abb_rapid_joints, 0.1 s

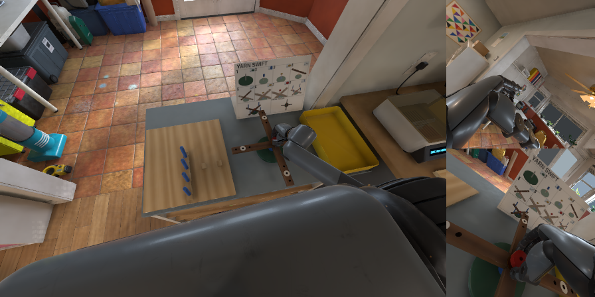R joints -16 48 -21 108 9 -44 50, 457 -365 99, 1 1 -100, 98 -18 1, 30, tips 16 19 124, 25 66 125, 6 65 124, -14 43 56. L joints -14 61 69 133 -138 64 -71, 436 459 773, 99 -13 1, -13 -96 -24, 96, tips 17 13 122, 29 -106 123, 6 -107 125, -18 -107 121. Torso joints 842. Base. Head -13 62. Camera 113 -16 778, 46 -11 -88, -23 -97 0
T_ROB_R: MoveAbsJ [-16.0,48.1,-21.4,107.8,8.7,-44.1,49.9], vmax, fine, tool0;
T_ROB_R: g_MoveTo 30.1;
T_ROB_R: Set_thumb [16.3,18.7,123.6];
T_ROB_R: Set_index [25.2,65.6,125.0];
T_ROB_R: Set_middle [5.6,64.9,124.2];
T_ROB_R: Set_ring [-13.6,42.9,56.4];
T_ROB_L: MoveAbsJ [-14.3,60.9,68.9,133.4,-138.0,64.1,-70.8], vmax, fine, tool0;
T_ROB_L: g_MoveTo 96.0;
T_ROB_L: Set_thumb [16.9,12.6,122.0];
T_ROB_L: Set_index [29.1,-106.0,123.5];
T_ROB_L: Set_middle [5.6,-106.9,124.6];
T_ROB_L: Set_ring [-18.0,-107.0,121.0];
Set_torso [841.5];
Set_base [0.0,0.0,0.0];
Set_head [-13.4,61.6];

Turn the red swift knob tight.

T_ROB_R: MoveAbsJ [-13.8,30.3,-18.3,105.1,-11.3,-65.4,71.1], vmax, fine, tool0;
T_ROB_R: g_MoveTo 15.2;
T_ROB_R: Set_thumb [20.1,30.4,121.6];
T_ROB_R: Set_index [24.2,57.8,123.0];
T_ROB_R: Set_middle [5.6,59.5,122.3];
T_ROB_R: Set_ring [-13.5,43.2,56.5];
T_ROB_L: MoveAbsJ [-14.2,61.1,68.7,133.1,-138.0,64.1,-70.8], vmax, fine, tool0;
Set_torso [840.4];
